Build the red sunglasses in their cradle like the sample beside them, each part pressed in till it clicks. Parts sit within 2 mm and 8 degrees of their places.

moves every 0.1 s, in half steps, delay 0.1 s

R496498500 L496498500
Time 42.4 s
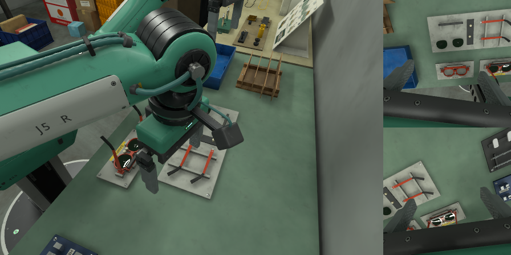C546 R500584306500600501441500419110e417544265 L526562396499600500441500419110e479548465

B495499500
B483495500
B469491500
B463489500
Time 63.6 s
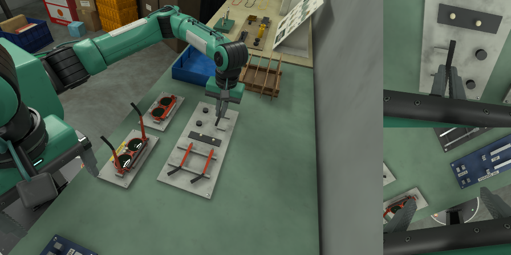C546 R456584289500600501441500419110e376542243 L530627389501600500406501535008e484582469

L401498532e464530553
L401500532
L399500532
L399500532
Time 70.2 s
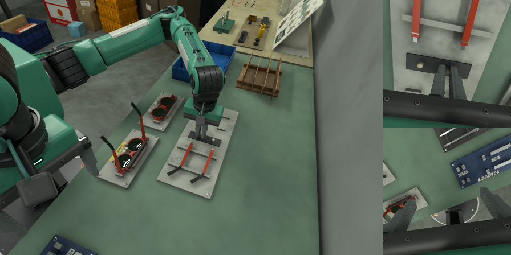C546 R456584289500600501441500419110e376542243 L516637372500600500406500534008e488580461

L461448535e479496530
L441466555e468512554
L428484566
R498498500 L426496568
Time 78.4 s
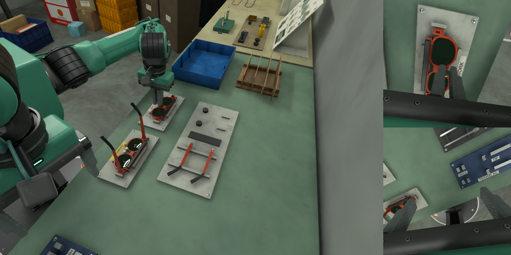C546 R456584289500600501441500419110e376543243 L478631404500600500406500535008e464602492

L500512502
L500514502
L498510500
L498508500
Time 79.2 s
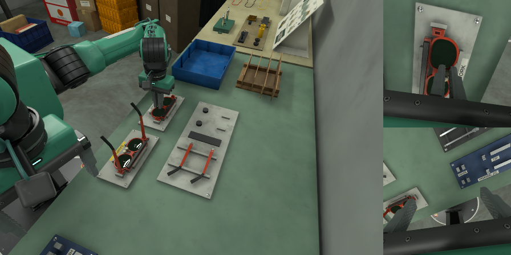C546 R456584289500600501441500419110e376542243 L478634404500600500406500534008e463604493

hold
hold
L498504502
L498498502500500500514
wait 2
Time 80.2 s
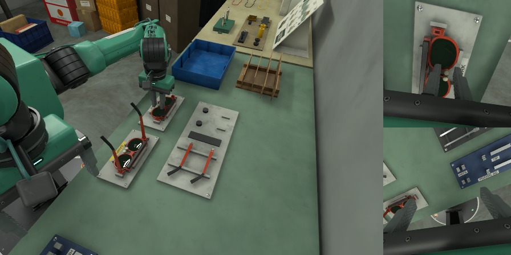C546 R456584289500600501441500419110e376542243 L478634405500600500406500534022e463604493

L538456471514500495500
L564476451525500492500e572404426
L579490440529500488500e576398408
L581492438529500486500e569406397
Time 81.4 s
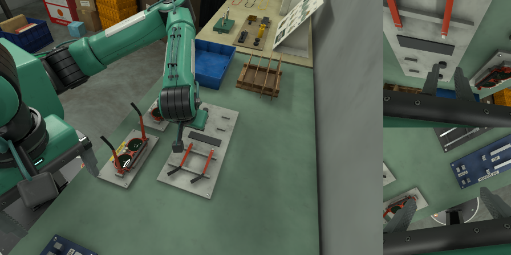C546 R456584289499600501441500419110e376542243 L508625371519582554406499534026e493560432

L488498431533500487500e486462352
L489504437529500486500e485480366
L491522459519500492500e495508409
L497534482508500497500e504522454
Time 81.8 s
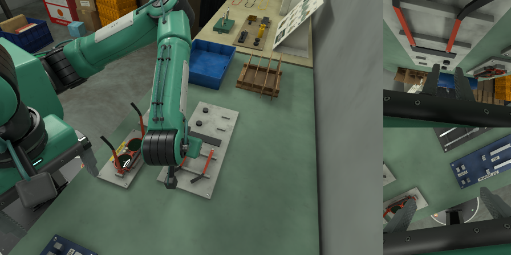C546 R456584288500600501441500419110e376542243 L506625356526564572406500534026e490552403

L500526498e505518482
hold
hold
hold
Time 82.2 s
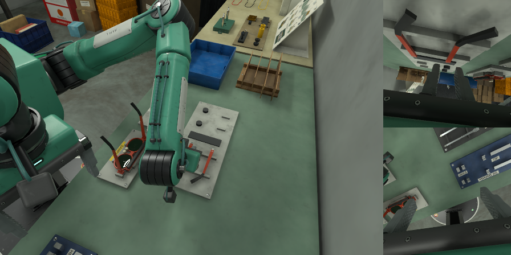C546 R456584289500600501441500419110e376542243 L506630354527561574406500534026e491555397

L496514500
L494528500500502500496
L494530502
L496522502500502500500
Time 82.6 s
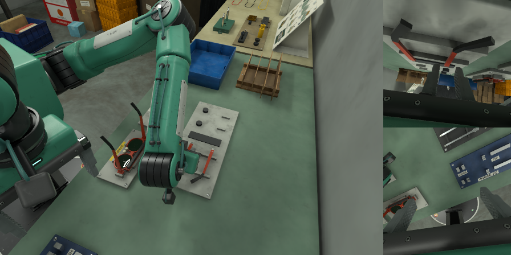C546 R456584289500600501441500419110e376542243 L505633353527561574406500534022e492556396

L498512502
hold
hold
L498498500500500500478
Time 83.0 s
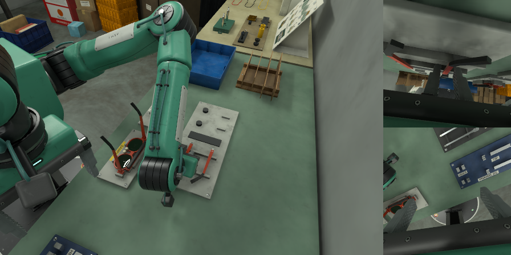C546 R456584289500600501441500419110e376542243 L505636354528561574406500535022e492558396

hold
hold
hold
L498482502
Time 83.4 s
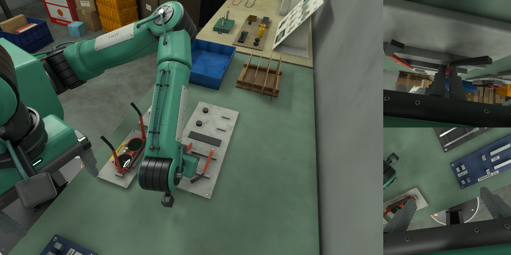C546 R456584289500600501441500419110e376542243 L505636354528561574406500535007e492558396

L498454504498500500500
L495444510488500503500e491470539
L490456523475500508500e496476572
L489474533467500513500e502490596
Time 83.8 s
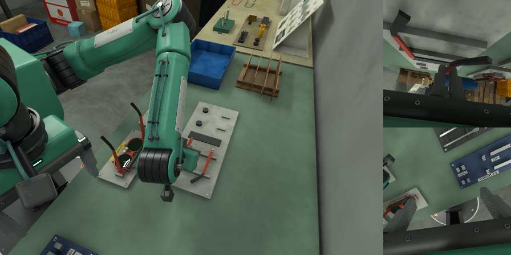C546 R456584288500600501441500419110e376542243 L505630354527564572406500535007e491554400

L489484537465500515500
L489488535465500513500
L487488533465500513500
L487486531465500513500
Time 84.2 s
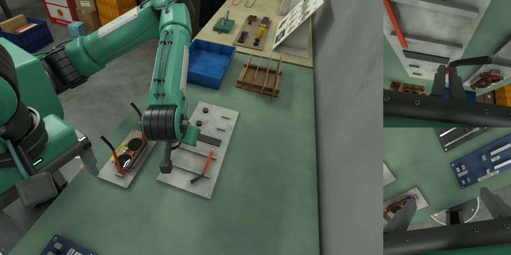C546 R456584289500600501441500419110e376542243 L503625361520582553406500535007e491553422

L487484531463500515500
L489486533463500515500
L489484533465500513500e480538599
L487484531465500513500e476542594
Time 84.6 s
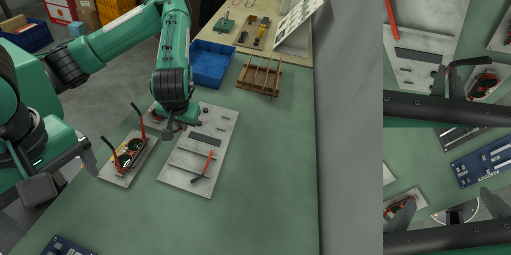C546 R456584289500600501441500419110e376542243 L501623368511595529406500535007e489560445

L485482531465500513500e475550590
L487482531465500513500e471556590
L487482531465500513500
L487482531465500515500
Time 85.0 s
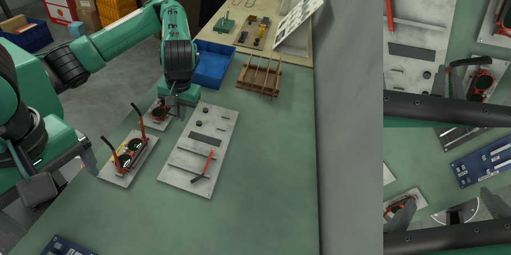C546 R456584289500600501441500419110e376542243 L499619375502600504406501535007e483571465

L487480531465500515500
L482480529463500513500
L472484528465500513500
L458488525465500513500
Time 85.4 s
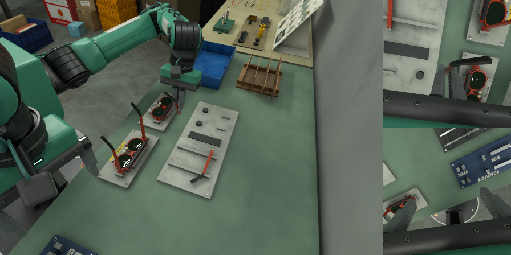C546 R456584289500600501441500419110e376542243 L496616381492597477406500535007e475585480

L446494522465500513500
L436498519465500513500
L432502517465502513500
L445512512473502512500
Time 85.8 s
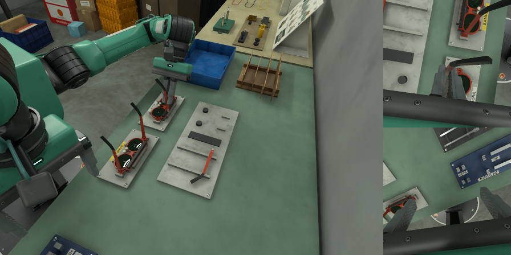C546 R456584289500600501441500419110e376542243 L486614386483587453406500534007e464602492

L467524505485500507500e466552517
L486524501
L496512500
hold
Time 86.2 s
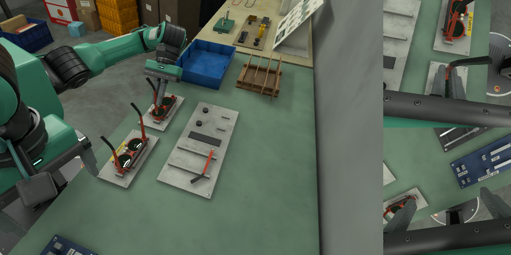C546 R456584289500600501441500419110e376543243 L479618388479579442406500534007e456614497

hold
L498508500
L498516502498500498500
L498516502
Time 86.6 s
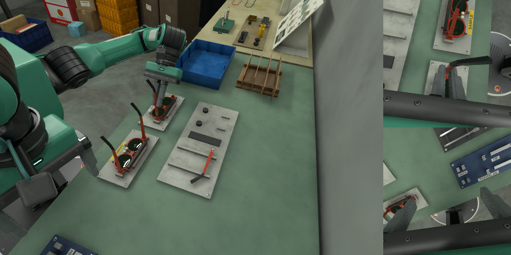C546 R456584289500600501441500419110e376542243 L479620388479579443406500534007e455614497

L498510500
L498506500
L498506500
L498504500
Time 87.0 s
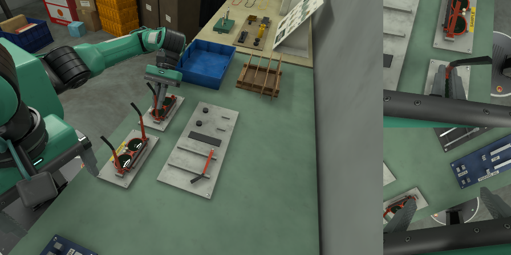C546 R456584289500600501441500419110e376542243 L479623388480579442406501534007e454616498

hold
hold
L498506500
L496514498
L496518498
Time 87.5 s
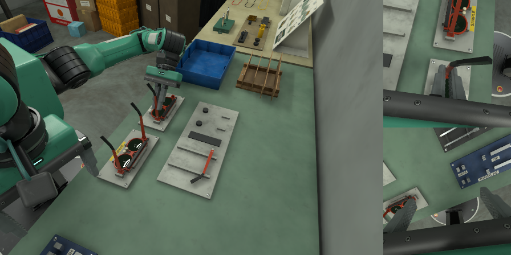C546 R456584289500600501441500419110e376542243 L479624388480579442406501534007e453616498

L496524498
L496526498504500502500
hold
hold
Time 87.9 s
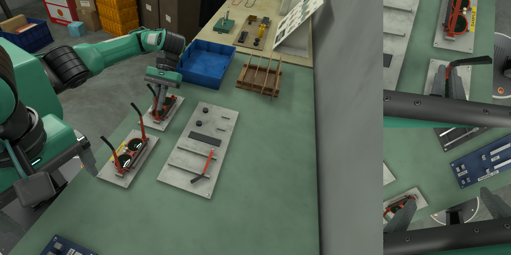C546 R455584289500600501441500419110e376542243 L479624388480578441406501534007e452617498

L496514498
L496504500504500500515
L496502500
hold
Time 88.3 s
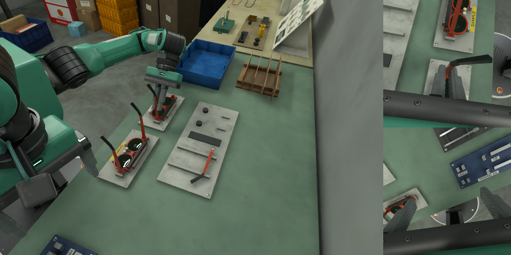C546 R456585289499600501441500419110e376543243 L479624388479578441406501534007e453616498

L496498500502500498500
L498492502
L503474516
L512456529
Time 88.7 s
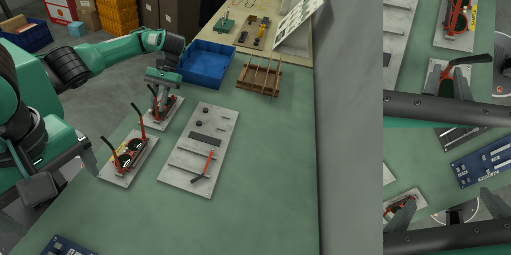C546 R456584289500600501441500419110e376542243 L479624388480579442406500534022e453616498

L529448533508500497500
L546452526519500493500
L560470507527500490500
L567492489533500489500
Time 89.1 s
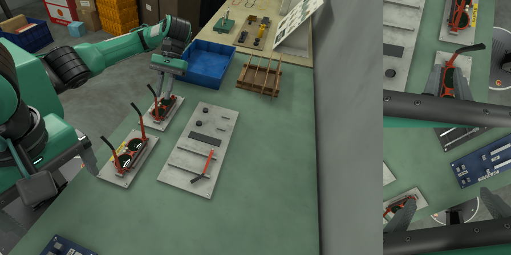C546 R456584289500600501441500419110e376542243 L485615395481583447406500534022e456612497

L570502482535500487500
L570502480535500487500
L564502477535498487500e555418444
L554504474535498485504e549418440
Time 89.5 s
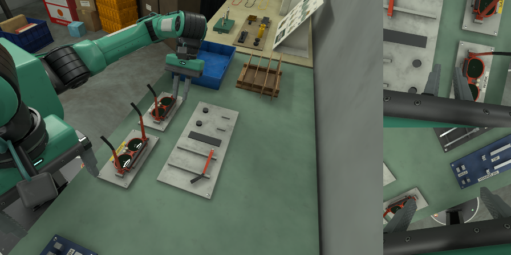C546 R456584289500600501441500419110e376542243 L500614392488594469406500534022e469596488

L541506469535500485500
L529510462535500487500
L522510456533500487500
L516510453533498487500
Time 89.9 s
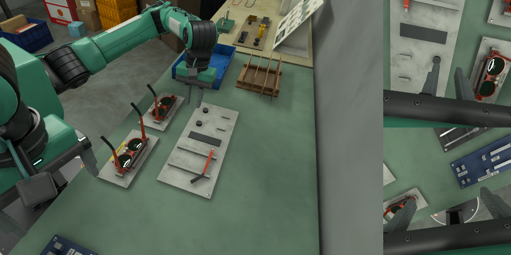C546 R456584289500600501441500419110e376542243 L510616385497600494406500534026e479580474

L514510453535498487500
L512508453535500487500
L512508453535500487500e528444398
L512508453533500487500
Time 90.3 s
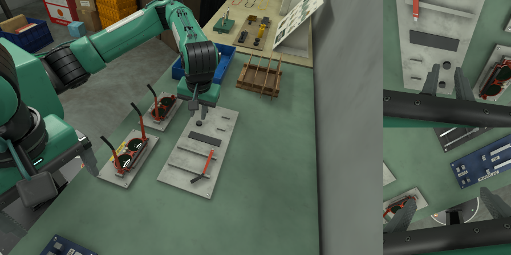C546 R456584289500600501441500419110e376542243 L513619375506598519406499534026e487567455

L514506451533500487500
L514506451533500487500
L512506451535500487500
L512506453535500487500
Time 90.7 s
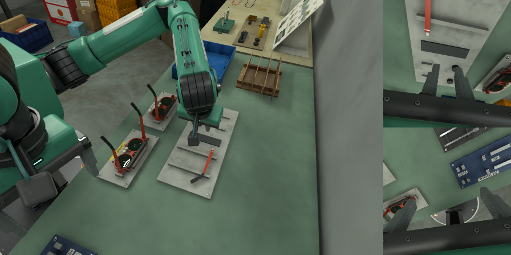C546 R456584289500600501441500419110e376542243 L517621365515589543406500533026e492559433

L512504451535500487500
L512506451533500487500e498492381
L512510451533500487500
L512514457531500486500
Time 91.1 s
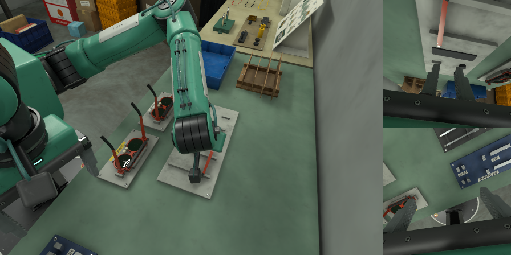C546 R456584289500600501441500419110e376542243 L520623355522574564406499533026e493556409

L506528472521500492500
L503536488508500497500
L500526500
L498510502
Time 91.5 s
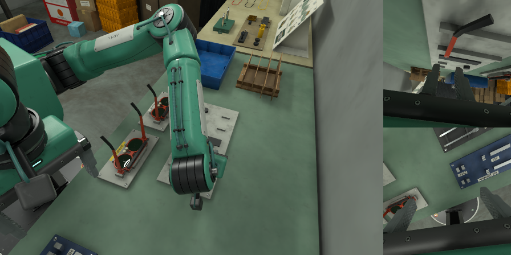C546 R456584288500600501441500419110e376542243 L521628348526561575406500533026e493559393

hold
L498498500
L498500500
L498514500500502500500
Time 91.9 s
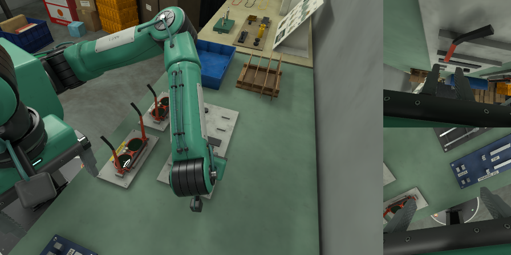C546 R456584289500600501441500419110e376542243 L521630348526561574406500533026e493560393

L500526498500504500496
L500530498
L498526500
L498514502
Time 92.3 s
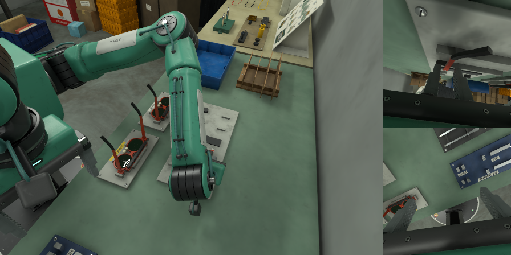C546 R456584288500600501441500419110e376542243 L522635348527561574406500535022e494563392

hold
hold
L498498500500500500478
hold
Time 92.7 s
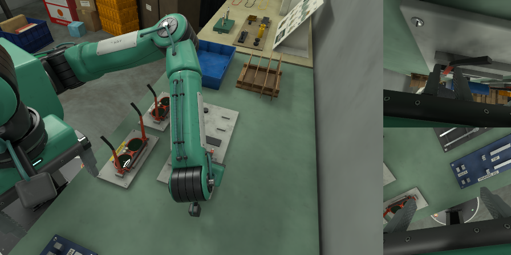C546 R456584289500600501441500419110e376542243 L521637348527562574406500535020e494564392

hold
hold
L498482502e494488500
L498454506498500500500e491474509
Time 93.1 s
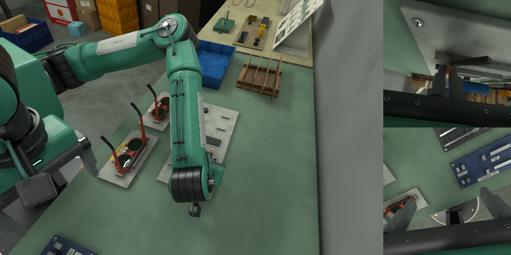C546 R456584289500600501441500419110e376542243 L522637348527561574406500535007e494564392

L494442522490500503500e494468546
L488456549475500508500e502476593
L484476571467500513500e504486627
L484484577465500515500
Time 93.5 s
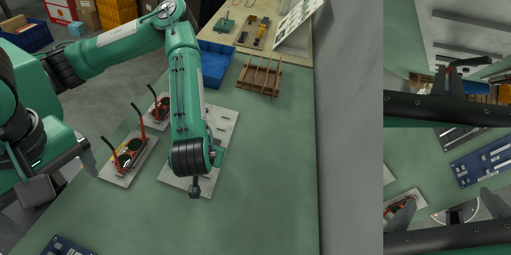C546 R456584288500600501441501419110e376542243 L520627355525571566406500535007e493558402

L484488575465500513500
L482488571463500513500
L482486571463500515500
L482486573465500515500
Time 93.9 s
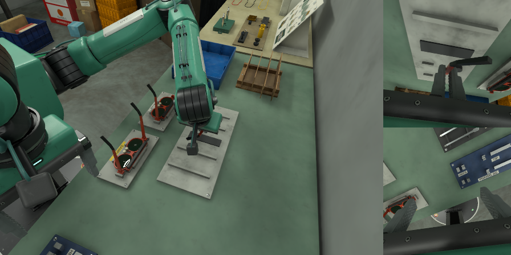C546 R456584289500600501441500419110e376542243 L517625370517588545406501535007e492559433

L482486573465500513500
L482484571465500513500
L482482571465500513500e455562613
L482482571465500515500
